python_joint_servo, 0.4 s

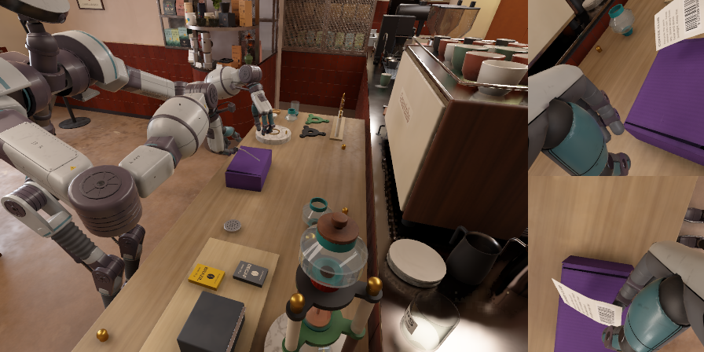R joints 96 26 -77 114 71 -82 -155, 635 143 196, 41 75 -53, -27 -46 -85, 7, tips 21 39 153, 23 78 155, 9 54 92. L joints 55 55 -18 101 77 -78 -24, 706 382 154, 1 1 -100, -69 72 0, 25, tips 21 -35 153, 30 -81 154, 6 -80 154. Torso joints 483. Base. Camera 853 -776 693, -9 82 -57, 99 12 1
right.servo_j([1.681, 0.452, -1.337, 1.998, 1.236, -1.429, -2.710])
right.gripper.move(0.007)
right.move_thumb(0.021, 0.039, 0.153)
right.move_index(0.023, 0.078, 0.155)
right.move_middle(0.009, 0.054, 0.092)
left.servo_j([0.958, 0.956, -0.320, 1.757, 1.352, -1.362, -0.422])
left.gripper.move(0.025)
left.move_thumb(0.021, -0.035, 0.153)
left.move_index(0.030, -0.081, 0.154)
left.move_middle(0.006, -0.080, 0.154)
torso.move(0.483)
base.move(0.000, 0.000, 0.000)

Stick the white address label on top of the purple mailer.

right.servo_j([1.684, 0.348, -1.359, 1.926, 1.187, -1.431, -2.655])
right.move_index(0.022, 0.078, 0.154)
left.servo_j([0.957, 0.956, -0.319, 1.757, 1.352, -1.361, -0.422])
left.move_index(0.030, -0.081, 0.155)
